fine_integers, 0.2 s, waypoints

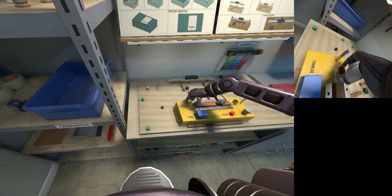R 453 -278 105, 0 -1 -100, 56 83 0, 10, tips 13 25 105, 13 57 106, 5 37 58, -8 34 52, -18 35 47. Base. Camera 129 -9 542, 66 -4 -75, -7 -100 0
45268,-27825,10504,9264,29966,-75,987,1321,2463,10469,1343,5688,10576,544,3731,5814,-836,3392,5243,-1832,3462,4706,0,0,0

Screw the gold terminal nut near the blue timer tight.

45220,-27862,10541,9422,29968,-45,1510,416,2251,10475,2146,5961,10574,542,3732,5740,-840,3391,5156,-1815,3462,4714,1,9,0
